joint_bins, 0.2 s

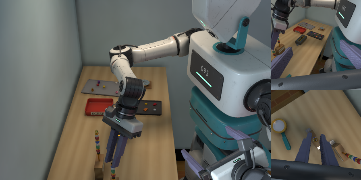R joints 84 8 -78 92 -114 88 54, 501 70 1006, 33 16 -93, 45 -89 0, 22. L joints 5 53 35 116 -40 104 -27, 279 258 1180, -6 -95 -32, -96 -4 29, 128. Torso joints 397. Base. Camera 677 799 1780, -28 -79 -55, -94 34 -1

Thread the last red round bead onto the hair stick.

130 136 131 146 132 135 137 44 128 128 128 128 128 128 128 255 128 128 128 128
